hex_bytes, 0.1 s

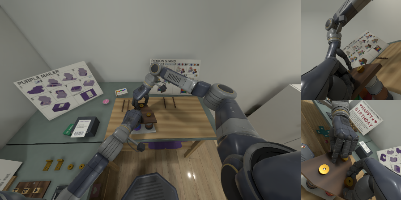R -54 478 398, 0 100 0, -88 0 -48, 32, tips 15 23 124, 24 70 126, 7 70 125, -10 40 66, -22 39 59. L -54 488 316, 21 81 55, -29 59 -75, 0, tips 21 -44 80, 17 -50 125, 6 -44 75, -10 -40 66, -23 -38 59. Base. Camera 642, 0 73 68, 100 0 0

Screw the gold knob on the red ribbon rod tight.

8008008007F7802676AAC8008008008008008008008008008008008008008008007FB8017FF800800800FFF800800800800800800800800800800800800800800800800800800
